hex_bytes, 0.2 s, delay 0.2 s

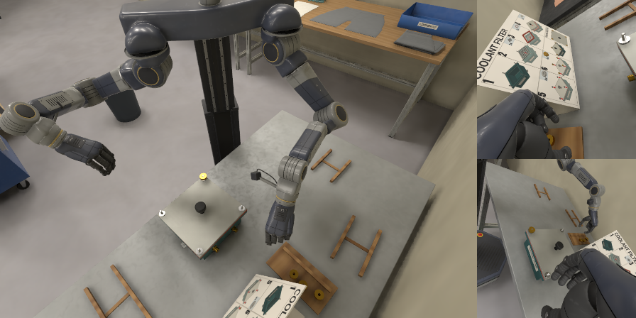R -469 595 498, -1 100 0, 100 1 -4, 40, tips 15 19 124, 21 74 126, 4 74 125, -13 75 122, -28 76 109. L 69 769 331, -1 100 0, 35 0 94, 24, tips 15 -19 124, 15 -74 125, 6 -44 74, -10 -41 66, -22 -39 59. Base. Camera 916, -4 76 65, 100 5 0

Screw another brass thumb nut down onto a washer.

80080080080080080095E8008008008008008008008008008008008008008008006BC72A8BD8048017B1BF5800800800800800800800800800800800800800800800800800800
